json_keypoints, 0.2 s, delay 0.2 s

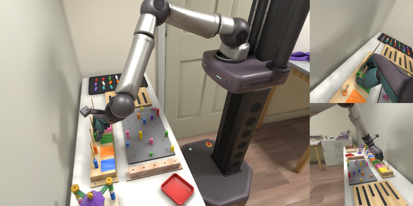R 675 100 52, 33 7 -94, 20 -98 0, 11, tips 15 28 124, 15 66 125, 7 42 71, -10 40 64, -22 40 58. Base. Camera 614 699 611, -23 -78 -59, -96 29 -1
{"arm": {"points": [635.3, 91.4, 164.8, 672.2, 115.1, 52.0, 678.6, 84.5, 52.0], "thumb": [14.8, 27.9, 124.3], "index": [15.0, 66.1, 125.0], "middle": [6.6, 42.2, 71.1], "ring": [-10.1, 40.2, 64.1], "little": [-21.7, 40.1, 57.9]}, "base": [0.0, 0.0, 0.000]}

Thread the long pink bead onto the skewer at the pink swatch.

{"arm": {"points": [590.4, 87.6, 172.1, 627.3, 111.3, 59.3, 633.7, 80.7, 59.3], "thumb": [14.8, 28.8, 124.3], "index": [15.0, 65.0, 124.9], "middle": [6.6, 43.2, 74.0], "ring": [-10.1, 40.2, 66.1], "little": [-21.3, 39.7, 58.6]}, "base": [-0.1, 0.0, 0.000]}
